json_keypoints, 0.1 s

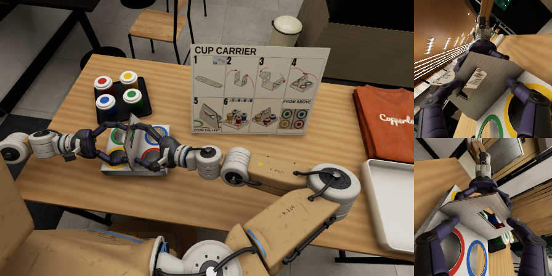R 358 -74 112, 34 90 -27, 62 1 79, 89, tips 0 -52 146, 0 53 146. L 361 -40 109, 2 -100 1, -61 -2 -79, 87, tips 0 52 146, 0 -51 146. Base. Camera 66 -264 678, 49 -3 -87, 0 -100 3
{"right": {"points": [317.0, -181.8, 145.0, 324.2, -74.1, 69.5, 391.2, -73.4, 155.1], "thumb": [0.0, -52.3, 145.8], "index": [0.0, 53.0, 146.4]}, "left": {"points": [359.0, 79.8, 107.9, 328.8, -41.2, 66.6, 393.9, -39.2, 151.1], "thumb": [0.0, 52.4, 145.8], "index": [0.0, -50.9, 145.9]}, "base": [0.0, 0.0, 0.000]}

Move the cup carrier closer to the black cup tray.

{"right": {"points": [317.0, -178.0, 145.4, 330.2, -70.0, 78.6, 383.6, -69.1, 147.0], "thumb": [0.0, -44.8, 146.1], "index": [0.0, 40.4, 147.0]}, "left": {"points": [358.3, 75.7, 109.0, 327.6, -45.2, 67.3, 393.3, -43.4, 152.6], "thumb": [0.0, 52.5, 146.0], "index": [0.0, -51.8, 146.4]}, "base": [0.2, 0.1, 0.000]}
